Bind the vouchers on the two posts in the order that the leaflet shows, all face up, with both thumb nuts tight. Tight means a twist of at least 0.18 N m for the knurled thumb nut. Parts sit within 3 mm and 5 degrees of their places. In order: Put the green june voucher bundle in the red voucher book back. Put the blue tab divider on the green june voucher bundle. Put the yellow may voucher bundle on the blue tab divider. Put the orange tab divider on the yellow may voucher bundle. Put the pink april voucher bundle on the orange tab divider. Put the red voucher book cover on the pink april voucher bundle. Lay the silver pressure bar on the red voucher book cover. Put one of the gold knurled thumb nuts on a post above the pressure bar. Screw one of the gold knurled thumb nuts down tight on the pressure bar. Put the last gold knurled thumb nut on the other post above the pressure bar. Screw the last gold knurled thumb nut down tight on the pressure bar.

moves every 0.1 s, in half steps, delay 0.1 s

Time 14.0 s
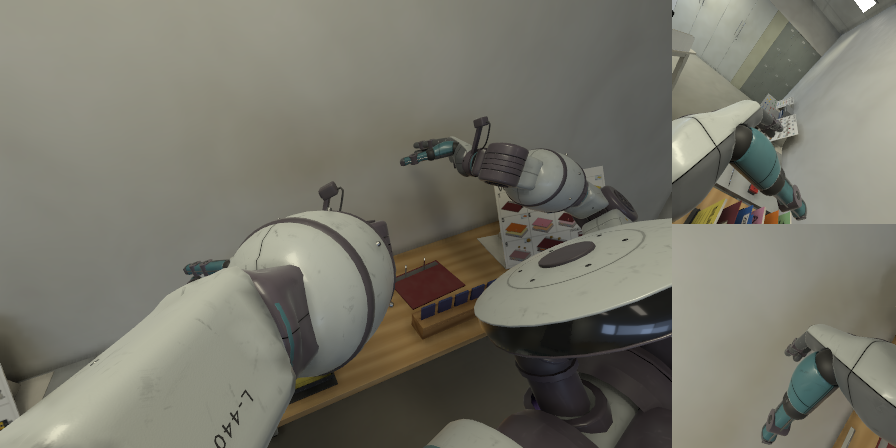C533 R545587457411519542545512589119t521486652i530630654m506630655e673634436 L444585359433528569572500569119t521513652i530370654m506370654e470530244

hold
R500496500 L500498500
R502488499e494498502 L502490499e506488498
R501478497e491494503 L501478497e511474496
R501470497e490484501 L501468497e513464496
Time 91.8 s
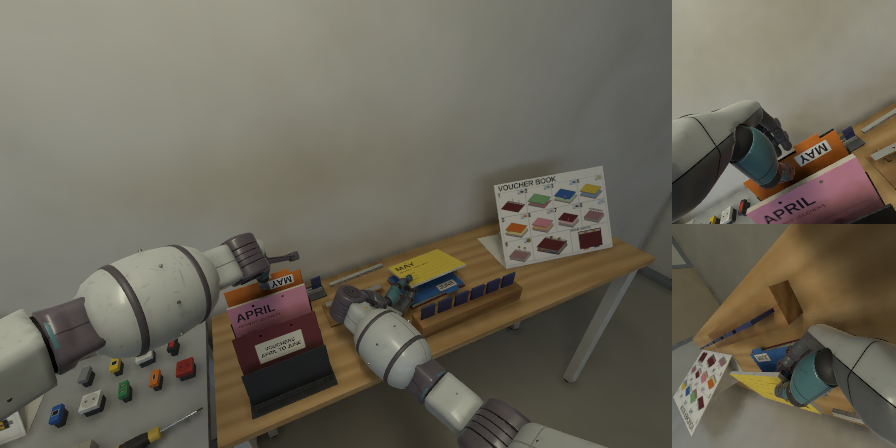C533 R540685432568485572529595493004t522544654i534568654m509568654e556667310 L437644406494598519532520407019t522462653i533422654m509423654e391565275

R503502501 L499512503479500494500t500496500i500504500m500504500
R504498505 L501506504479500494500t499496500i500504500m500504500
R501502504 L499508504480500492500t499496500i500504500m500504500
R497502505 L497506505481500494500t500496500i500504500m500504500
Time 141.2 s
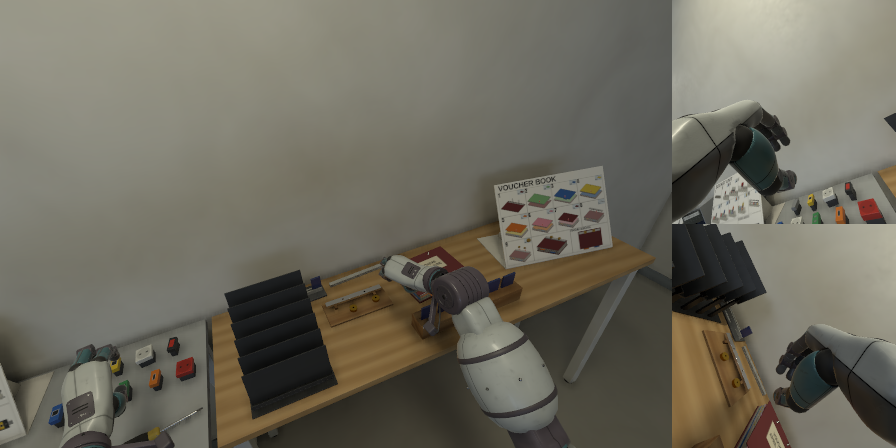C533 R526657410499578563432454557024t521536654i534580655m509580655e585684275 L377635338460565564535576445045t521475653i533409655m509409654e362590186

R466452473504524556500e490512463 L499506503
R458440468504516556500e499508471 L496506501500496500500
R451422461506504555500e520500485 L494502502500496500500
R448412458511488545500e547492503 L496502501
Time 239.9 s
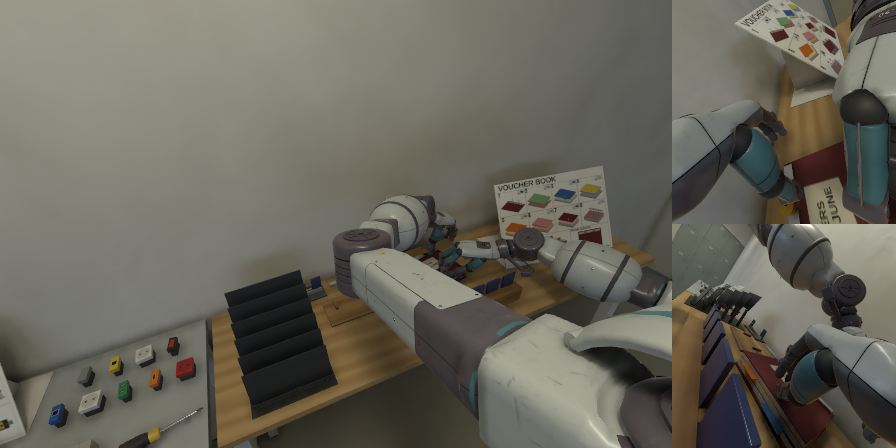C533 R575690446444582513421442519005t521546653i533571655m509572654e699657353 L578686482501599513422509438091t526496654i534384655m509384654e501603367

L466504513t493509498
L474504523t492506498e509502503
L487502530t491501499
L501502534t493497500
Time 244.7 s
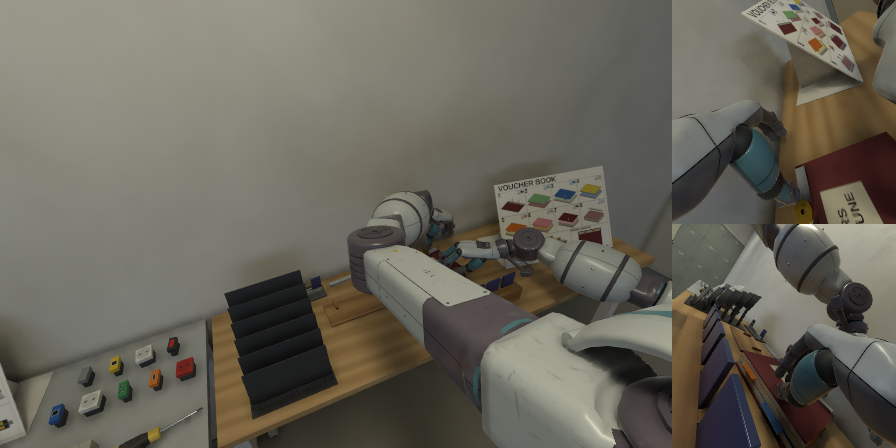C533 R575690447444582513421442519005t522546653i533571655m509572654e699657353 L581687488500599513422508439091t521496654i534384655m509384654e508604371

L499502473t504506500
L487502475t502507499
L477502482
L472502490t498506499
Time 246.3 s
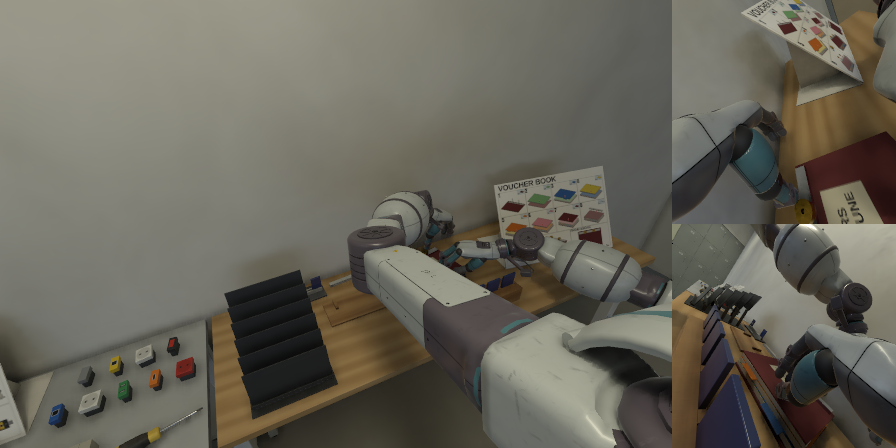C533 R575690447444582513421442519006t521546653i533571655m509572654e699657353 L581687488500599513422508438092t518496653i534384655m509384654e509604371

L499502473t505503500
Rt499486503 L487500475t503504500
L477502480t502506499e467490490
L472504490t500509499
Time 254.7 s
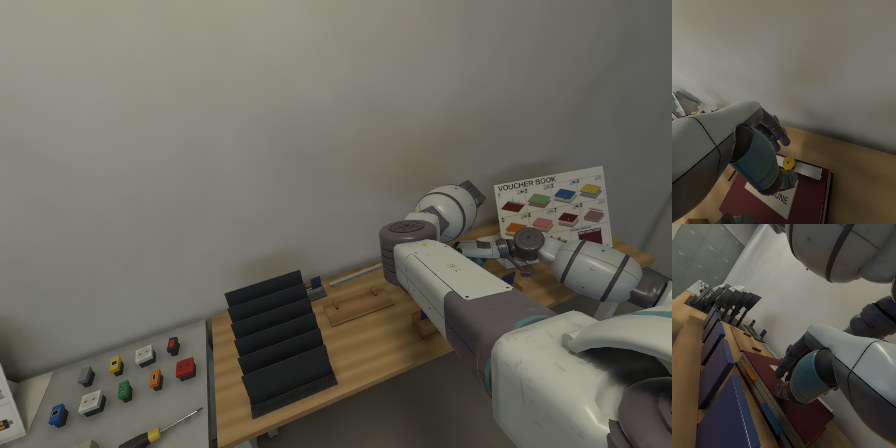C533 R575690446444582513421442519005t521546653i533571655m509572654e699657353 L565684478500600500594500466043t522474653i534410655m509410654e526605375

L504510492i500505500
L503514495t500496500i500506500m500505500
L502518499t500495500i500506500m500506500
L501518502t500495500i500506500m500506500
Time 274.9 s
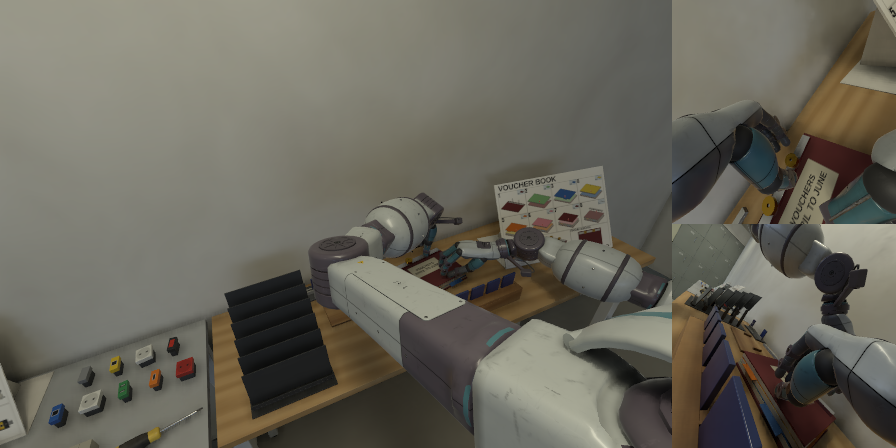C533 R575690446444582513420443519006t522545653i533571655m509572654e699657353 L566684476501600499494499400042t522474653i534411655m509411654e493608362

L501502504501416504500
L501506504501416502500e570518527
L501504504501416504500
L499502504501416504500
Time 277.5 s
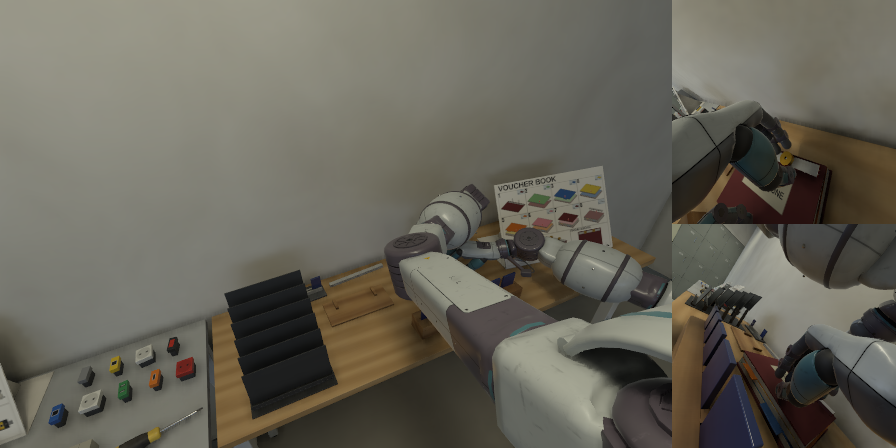C533 R575690446444582513420443519006t521546653i533571655m509572654e699657353 L567688477499600500595501468028t522467653i534419655m509418655e529613374

L499510503t500496500i500506500m500506500e501502497
L501508502t500496500i500506500m500506500e501502497
L501506502t500495500i500502500m500506500e501502496
Lt499495500m500500499e499502498
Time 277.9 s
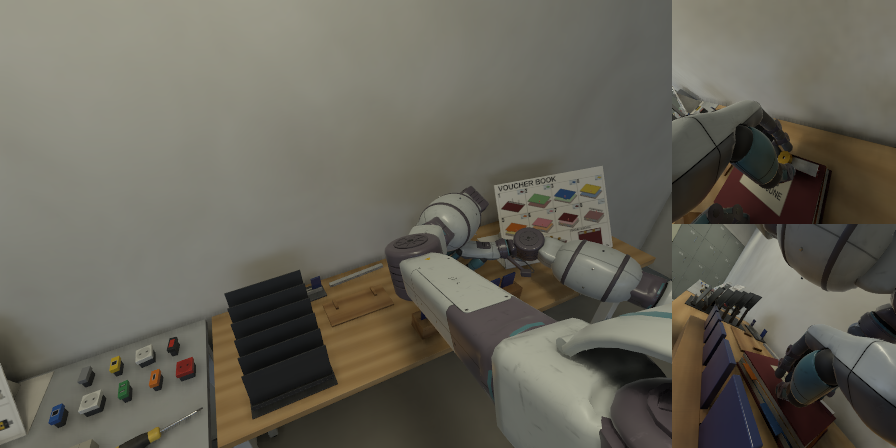C533 R575690446444582513420443519006t521546653i533571655m509572654e699657353 L567689477499600500595501468018t522463653i534424655m509423655e530614373

Rt497489502 Lt499495500i500500499m500499499
Lt500490497i499508498m500507497
Rt498489503 Lt502480493i498514496m499513496
Lt503472489i497519494m499518493
Li497517494
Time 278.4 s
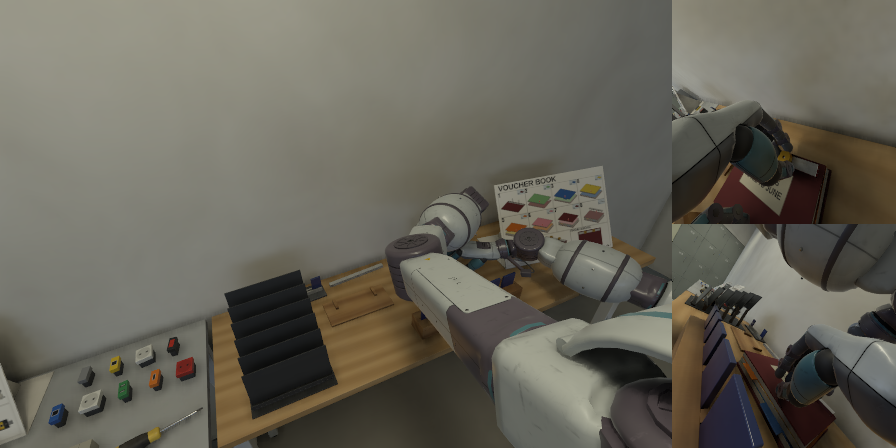C533 R575690446444582513420442519005t521546653i533571655m509572654e699657353 L567689477499600500595501468014t521459653i534426655m509424654e530614373

Lt503472489i497517494
Rt498488502
hold
L501504502499506498500
L501504502499536498500
L500504500499562498500
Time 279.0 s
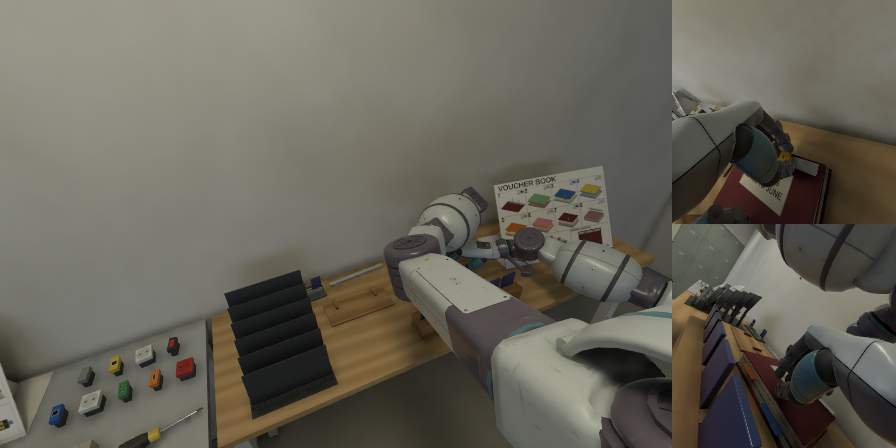C533 R575690446444582513420442519005t521546653i533571655m509572654e699657353 L567689477499600500591501457012t523459653i535427655m508426654e525614372

Rt498487502 L500504500499548498500e438494485
L501504502499520498500i496518493m500513495
hold
Lt496472489m500511496
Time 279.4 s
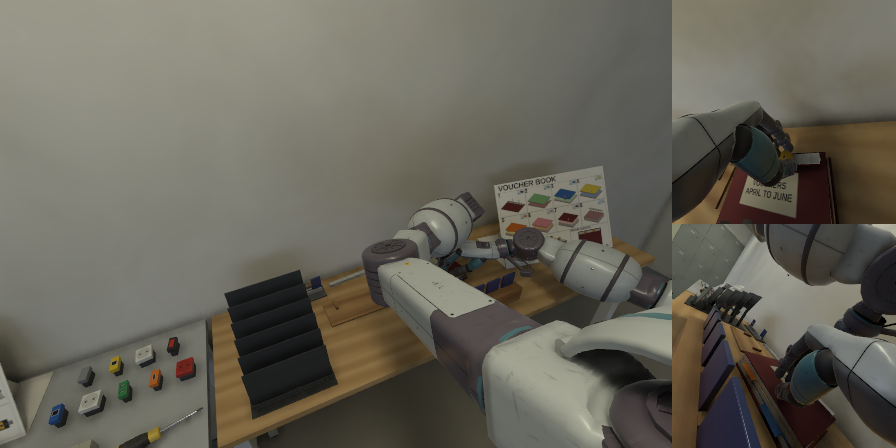C533 R575690446444582513420443519006t521545653i533571655m509572654e699657353 L567689476499600500580501439012t527459653i535425655m508428654e517613370

L503506503499508498500
Rt499488502 L502506506499538498500
L504506505497564499500
L503506503499548498500t493471489e451490487
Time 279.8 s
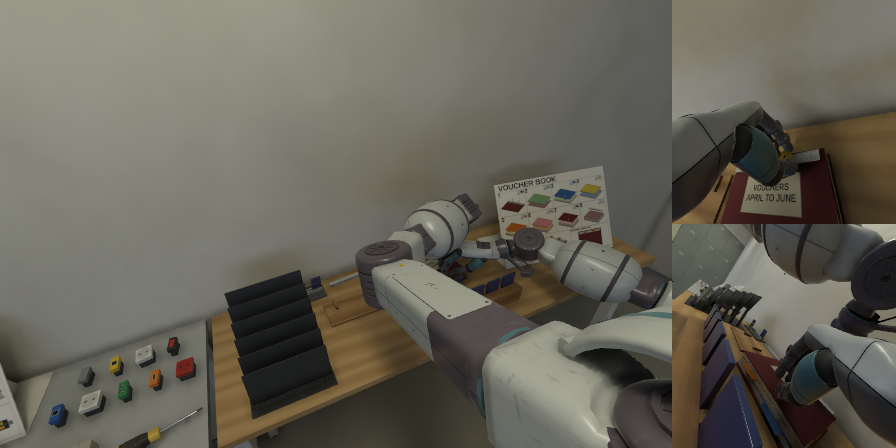C533 R575690446444582513420442519006t521545653i533571655m509572654e699657353 L566689476499600500563500422012t530459653i535425655m508429654e510613368

L505506503499520498500
Lt490472489m500511495
Rt499489503
L503506501499508498500
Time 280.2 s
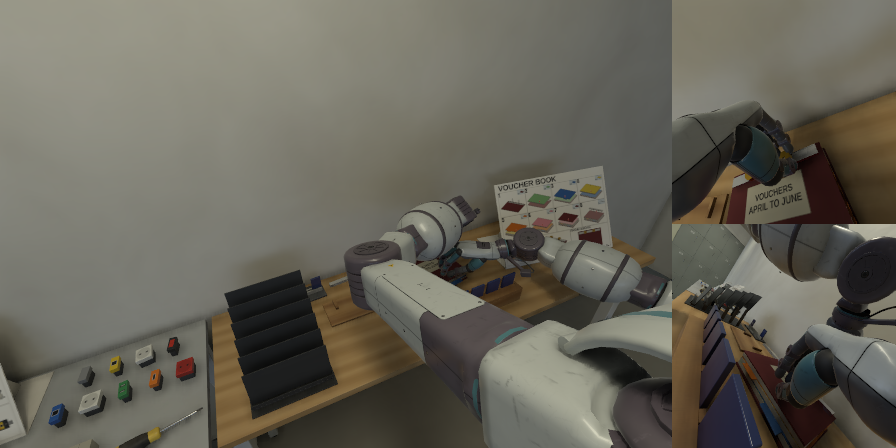C533 R575690446444582513420442519006t521545652i533571655m509572654e699657353 L567689476499600500556500417010t529458653i534428655m508427654e508611368

L501506502499536498500
L501506502499562498500t489473489i497515494
L500506500499548498500i497513495m500514494
L498506501499520498500
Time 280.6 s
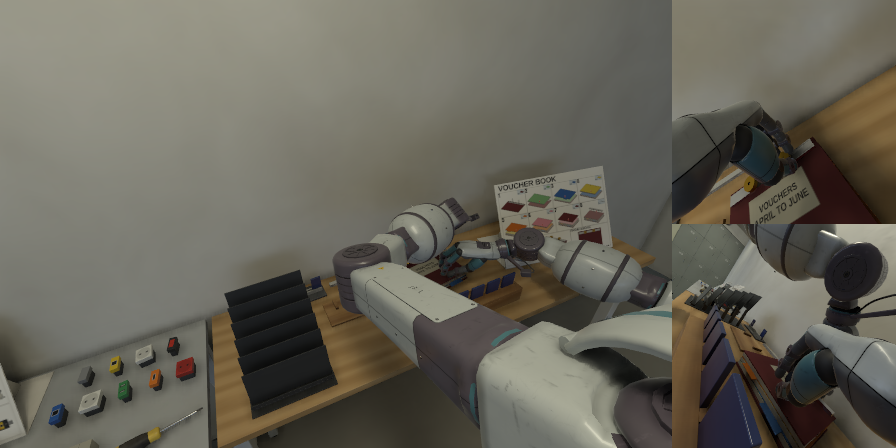C533 R575690446444582513420442519006t521546653i533571655m509572654e699657353 L567689476499600500529501404010t530458653i534428654m508426655e501610365

Lt486473489m501513494
hold
L500506500499510498500e491494499
L500506500497540499500t484473488
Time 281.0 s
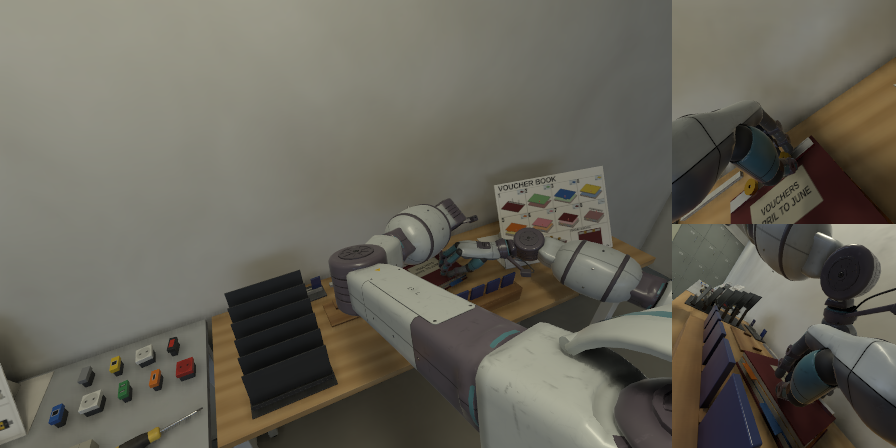C533 R575690446444582513420442519006t521546653i533571655m509572654e699657353 L567689476499600501526501404011t530458653i534428655m508426655e499610364

L500508500497566499500
L501508502497550499500
L503508501497522499500i497519493m500509495
L507506502i497522492m500509496e496494501
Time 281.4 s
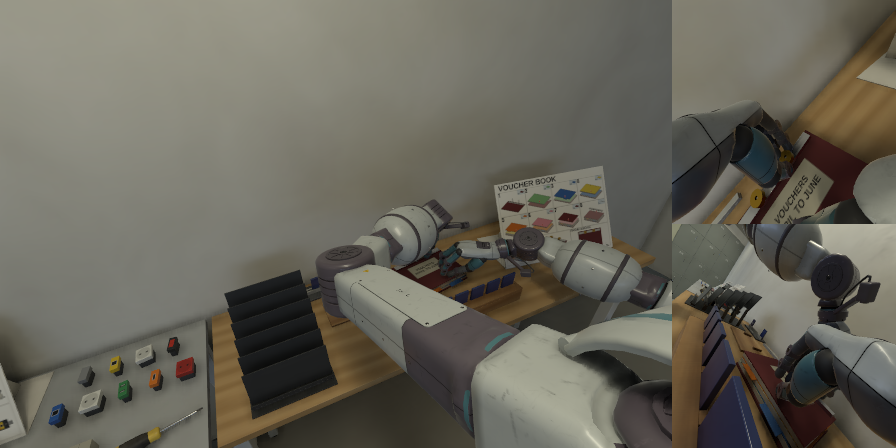C533 R575690446444582513420443519006t521545653i533571655m509572654e699657353 L566689476499600501497501400008t510456650i534424656m509430653e494608362

Lt506476492i496522492e499494504
L509506497t517484495i497519493m499510495
Rt499486502i500502500m500502500 Lt514484496i497518494
Rt498481502i500505500m500505500 L504504501t514495500i498508496m499500498
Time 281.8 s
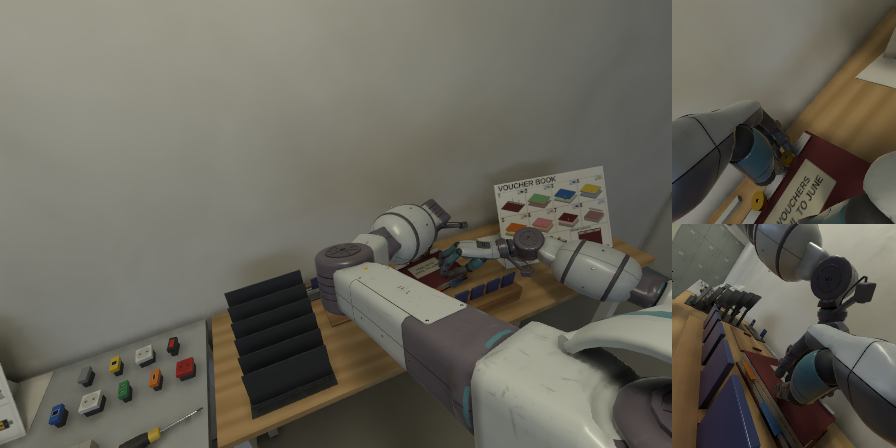C533 R575690446444582513420443519006t522545653i533572655m509572654e699657353 L565689477499600501496501400000t508447647i535426656m509432652e494607362

Rt498476502i500509500m500509500 L501504504t511517505i499490500m500488501
Rt498471502i500511500m500511500 L501500504t508531505i501478500m501473502
Rt499466501i500511500m500511500 L503494503t508534505i500482500m500475503
Rt499461500i500511500m500511500 L503488503t509531502i499484499m500481501
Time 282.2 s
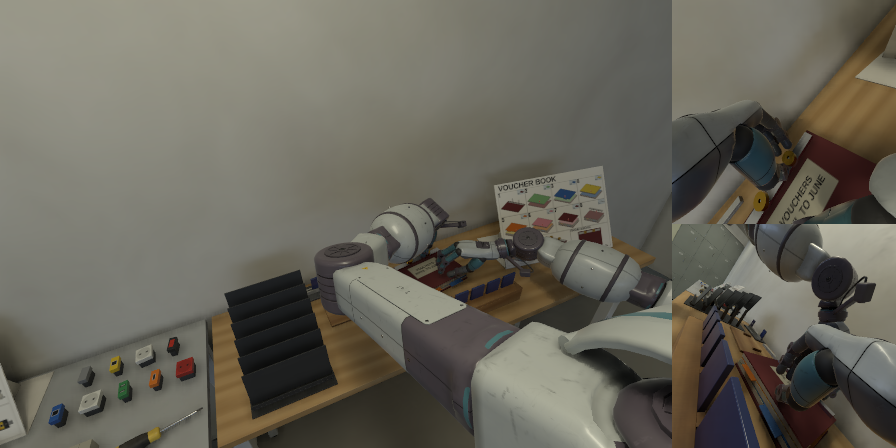C533 R574690446444582513421442519022t521541652i533583655m509583654e699658353 L566688477499600500495500400043t516473653i535409655m510410654e494607363

R504516501t499456499i500510500m500510500 L499482504t506512500
R506510498t499456500 L499478503t504502500
R506502498t500458500 L499472503t501496500i500499500
R506492500t501464499 L499464503e490478501
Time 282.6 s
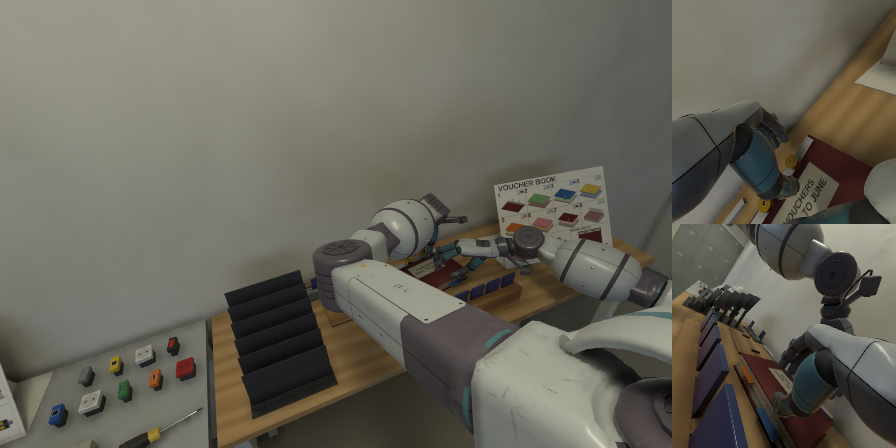C533 R574687447444582514421442519050t522523652i533593655m509593654e699657354 L565682477499600500495500400062t522484653i533402654m509402654e492605363

R506484500t502470499 L500458500e488474502
R504470501t501478498 L496448489e477470495
R502452499t499502501 L489438474e463468485
R513434496t498523502 L480430454e449464475
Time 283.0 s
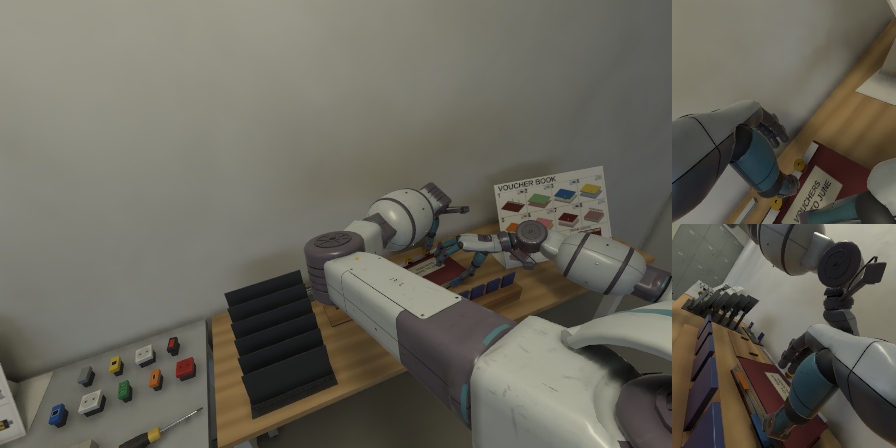C533 R576682447444582513420443519079t524494651i533593655m509593654e702655355 L565673476499600500494500400060t522483653i534402654m509402654e489600363

R530436488t498526502 L474436439e441468467
R551438483t499519501 L471444432e439472461
R570440483 L473450431497500499500e440474459
R577448483 L474454435e444476459
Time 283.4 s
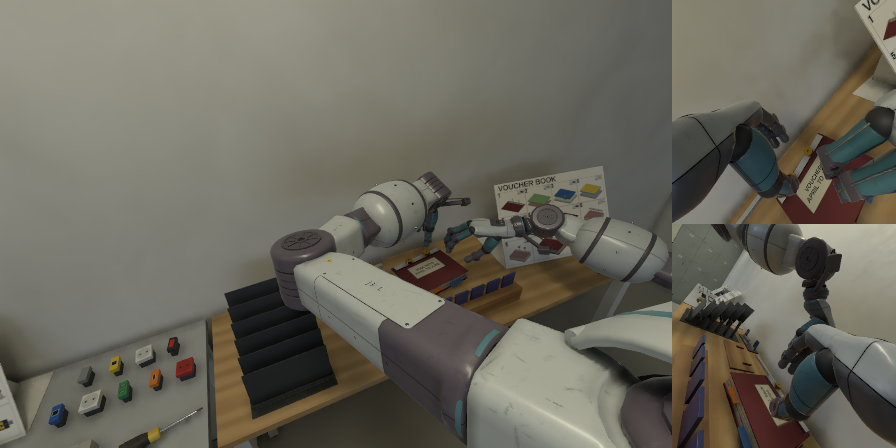C533 R586665444444582514420443519052t521521654i533593655m509593654e714646354 L558657461500600501495501400060t522483653i534402654m509402654e474591353

R570462481 L475464437e452480463
R554472484 L478472446e461484466
R541478491 L482478459e472486473
R523492494 L491492478
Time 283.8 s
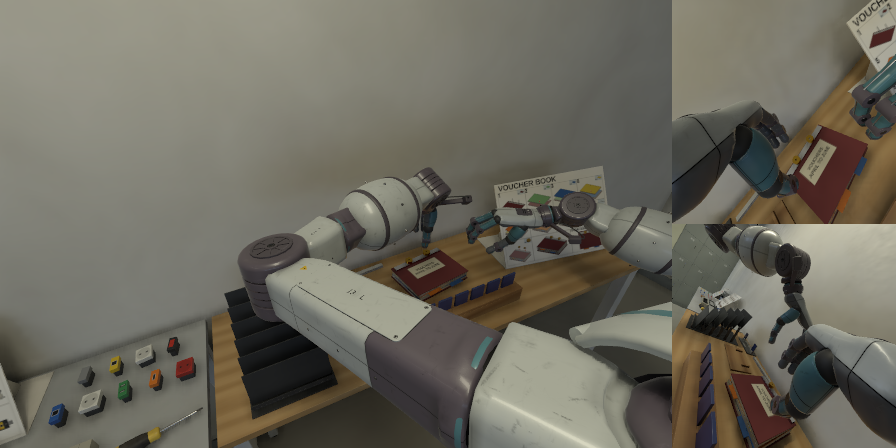C533 R599658441444582514420442519051t521522654i533593655m509593654e725641350 L554649449500600501494501400060t522483653i534402654m509402654e465588345

hold
hold
hold
R500502500
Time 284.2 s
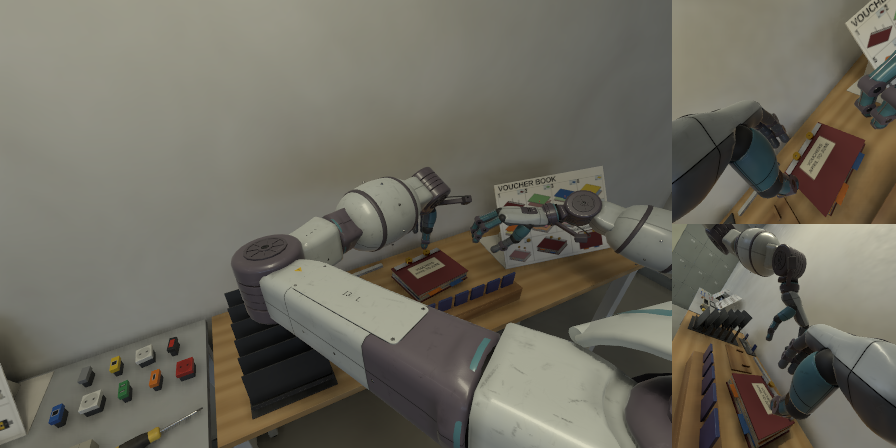C533 R600658441444582513420443519051t521522654i533593655m509593654e725641349 L554649448500600500494500400060t522483653i534402654m509402654e464588345

hold
hold
hold
R500504500 L499502498
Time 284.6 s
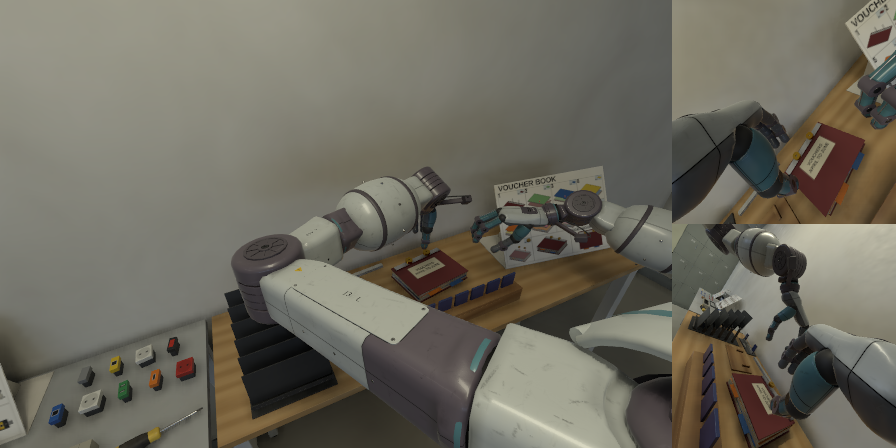C533 R600658441444582513420443519051t521522654i533593655m509593654e725641349 L554649448500600500495500400060t522483653i534402654m509402654e464587345

hold
L501500497
R500502500
hold
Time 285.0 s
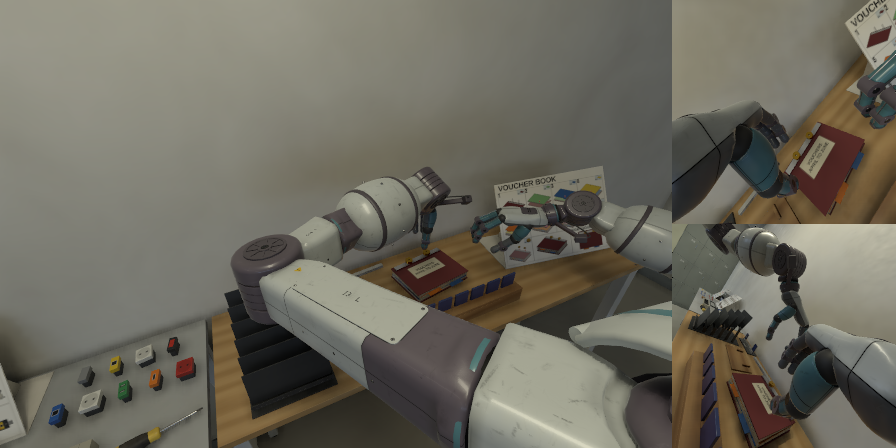C533 R599658441444582513420443519051t521522654i533593655m509593654e725641349 L554649448500600500495500400060t522483653i534402654m509402654e464587345

hold
hold
hold
hold
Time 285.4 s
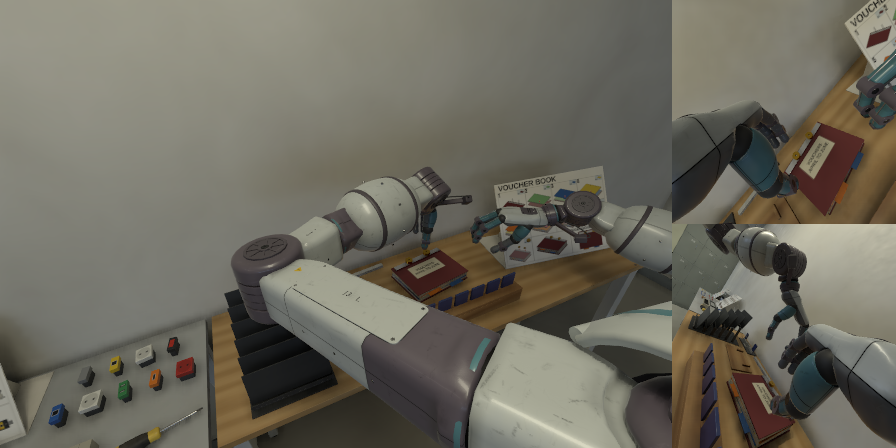C533 R600658441444582513420443519051t521522654i533593655m509593654e725641349 L554649448500600500495500400060t522483653i534402654m509402654e464588345

hold
hold
hold
hold
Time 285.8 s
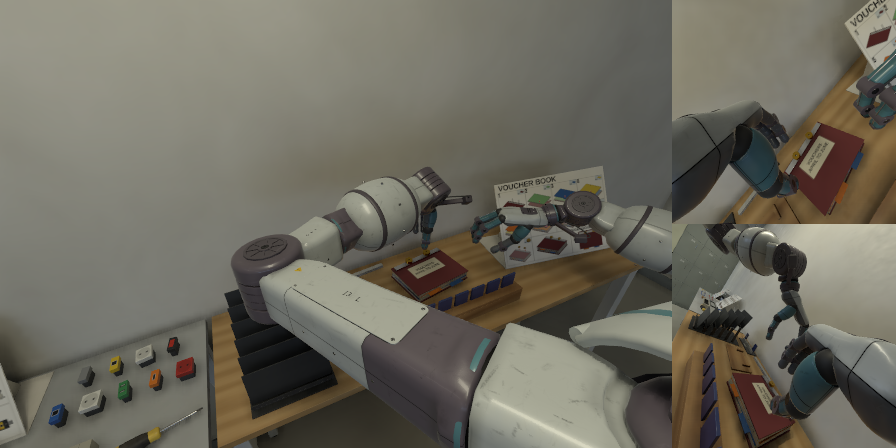C533 R600658441444582513420443519051t521522654i533593655m509593654e725641349 L554649448500600500495500400060t522483653i534402654m509402654e464588345

done
